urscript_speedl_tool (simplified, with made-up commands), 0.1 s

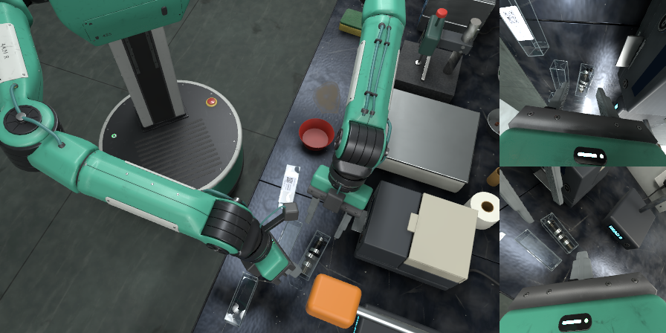R 71 829 225, 58 80 -13, 41 -43 -80, 0. L 140 837 322, -21 91 -37, 87 1 -49, 56. Camera 921, -2 88 48, 100 2 0

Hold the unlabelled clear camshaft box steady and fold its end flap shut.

right: speedl(in_tool([-0.003, 0.000, 0.009, 0.00, 0.00, 0.00]), a=5)
right: rq_move(255)
left: speedl(in_tool([0.000, 0.000, 0.000, 0.00, 0.00, 0.00]), a=5)
left: rq_move(126)
